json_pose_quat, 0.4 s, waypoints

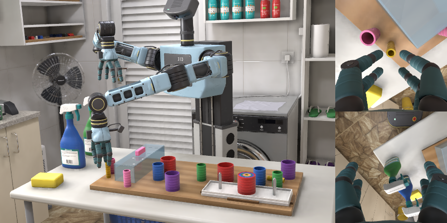R 373 -172 1168, 0 0 -100, 0 100 0, 112, tips 19 -66 131, 19 66 131, -19 66 131, -19 -66 131. L 626 169 915, 0 0 -100, 26 97 0, 28, tips 19 22 132, 19 -22 131, -19 -23 131, -19 22 132. Base. Camera 1339 1514 1414, -59 -78 -21, -79 61 -4
{"right": {"position": [0.373, -0.172, 1.168], "rotation": [0.001, 0.000, -1.000, 0.000], "gripper": 0.112, "thumb": [0.019, -0.066, 0.131], "index": [0.019, 0.066, 0.131], "middle": [-0.019, 0.066, 0.131], "ring": [-0.019, -0.066, 0.131]}, "left": {"position": [0.626, 0.169, 0.915], "rotation": [0.002, -0.129, -0.992, -0.002], "gripper": 0.028, "thumb": [0.019, 0.022, 0.132], "index": [0.019, -0.022, 0.131], "middle": [-0.019, -0.023, 0.131], "ring": [-0.019, 0.022, 0.132]}, "base": [0.000, 0.000, 0.000]}

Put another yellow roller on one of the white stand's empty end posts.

{"left": {"position": [0.626, 0.170, 0.902], "rotation": [0.001, -0.129, -0.992, -0.002], "gripper": 0.000, "thumb": [0.019, 0.012, 0.132], "index": [0.019, -0.013, 0.131], "middle": [-0.019, -0.015, 0.131], "ring": [-0.019, 0.013, 0.132]}}
